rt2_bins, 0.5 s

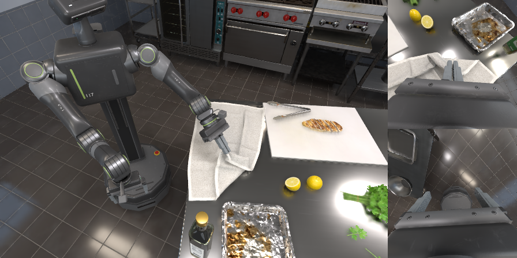R 600 8 25, 0 0 -100, 0 -100 0, 110. L 608 411 137, 67 29 -69, 40 -92 0, 3. Camera 1060 115 834, -64 23 -73, 35 94 -1

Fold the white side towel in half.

0 128 128 128 128 128 128 0 154 133 138 128 130 130 247
